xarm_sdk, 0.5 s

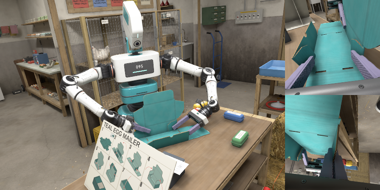R 440 -66 56, -2 84 -55, -100 -2 0, 2. L 507 102 39, 3 -91 -42, -100 -3 0, 103. Base. Camera 1477 -338 671, -91 23 -34, 28 95 -10
right.set_servo_cartesian([440.3, -65.7, 55.7, 179.7, 57.0, -89.3])
right.set_gripper_position(16)
left.set_servo_cartesian([507.0, 102.3, 38.5, 180.0, -65.0, -88.4])
left.set_gripper_position(686)
base.move(0.0, 0.0, 0.0)

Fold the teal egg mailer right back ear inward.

right.set_servo_cartesian([439.8, -63.6, 52.8, 179.5, 57.0, -89.3])
right.set_gripper_position(0)
left.set_servo_cartesian([510.2, 157.2, 48.0, 180.1, -64.9, -87.8])
left.set_gripper_position(446)
